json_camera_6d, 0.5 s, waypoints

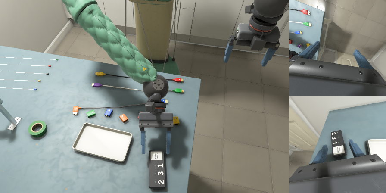R 36 174 720, -1 99 -16, -100 0 2, 68. L 331 -120 732, 1 62 79, 99 12 -11, 110. Camera 724, -1 -62 -79
{"right": {"position": [0.036, 0.174, 0.720], "rotation": [-0.020, -0.158, -0.987, -1.000, -0.002, 0.020], "gripper": 0.068}, "left": {"position": [0.331, -0.120, 0.732], "rotation": [0.160, -0.779, 0.607, 0.987, 0.118, -0.109], "gripper": 0.110}}

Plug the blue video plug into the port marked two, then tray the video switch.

{"right": {"position": [0.039, 0.207, 0.739], "rotation": [-0.013, -0.164, -0.986, -1.000, 0.002, 0.013], "gripper": 0.068}, "left": {"position": [0.331, -0.120, 0.732], "rotation": [0.161, -0.779, 0.606, 0.987, 0.119, -0.109], "gripper": 0.110}}
